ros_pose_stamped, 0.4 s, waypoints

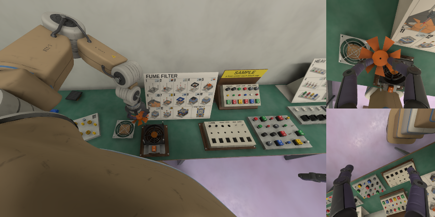R 271 -364 311, 0 0 -100, 0 100 0, 126, tips 0 -74 146, 0 74 147. L 289 296 127, 11 9 -99, 69 -72 1, 32, tips 0 24 145, 0 -24 146. Base. Head 28 55. Camera 80 34 648, 50 27 -82, 47 -88 0
right_pose: {position: {x: 0.2709, y: -0.3635, z: 0.3108}, orientation: {x: 0.000, y: -1.000, z: -0.001, w: 0.000}}
right_gripper: {position: 0.1261}
right_thumb: {thumb_x: 0.0000, thumb_y: -0.0744, thumb_z: 0.1461}
right_index: {index_x: 0.0000, index_y: 0.0737, index_z: 0.1467}
left_pose: {position: {x: 0.2893, y: 0.2962, z: 0.1265}, orientation: {x: -0.926, y: -0.371, z: -0.069, w: 0.022}}
left_gripper: {position: 0.0317}
left_thumb: {thumb_x: 0.0000, thumb_y: 0.0240, thumb_z: 0.1454}
left_index: {index_x: 0.0000, index_y: -0.0242, index_z: 0.1462}
base: {forward: 0.0000, left: 0.0000, turn_left: 0.000}
head: {pan: 0.490, tilt: 0.959}

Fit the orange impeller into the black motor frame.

right_pose: {position: {x: 0.2709, y: -0.3651, z: 0.3118}, orientation: {x: 0.000, y: -1.000, z: 0.001, w: 0.000}}
right_index: {index_x: 0.0000, index_y: 0.0736, index_z: 0.1468}
left_pose: {position: {x: 0.2675, y: 0.2058, z: 0.1282}, orientation: {x: -0.922, y: -0.381, z: -0.063, w: 0.023}}
left_gripper: {position: 0.0168}
left_thumb: {thumb_x: 0.0000, thumb_y: 0.0114, thumb_z: 0.1415}
left_index: {index_x: 0.0000, index_y: -0.0057, index_z: 0.1400}
base: {forward: -0.0001, left: 0.0000, turn_left: 0.000}
